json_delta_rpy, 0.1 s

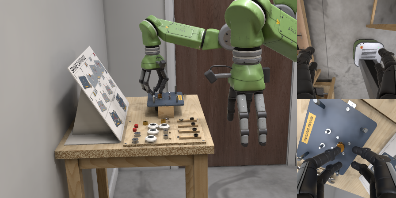R 590 -315 909, 0 0 -100, 88 48 0, 22, tips 18 -18 146, 18 20 146, -18 18 146, -18 -17 146. L 386 364 1009, 0 0 -100, 0 -100 0, 126, tips 18 74 147, 18 -74 147, -18 -74 147, -18 74 147. Base. Camera 584 1164 1336, 2 -95 -30, -100 -1 -5

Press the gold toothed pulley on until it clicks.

{"right": {"position": {"x": -0.4, "y": 0.0, "z": -4.3}}, "left": {"position": {"x": -0.7, "y": 0.2, "z": 0.2}}}
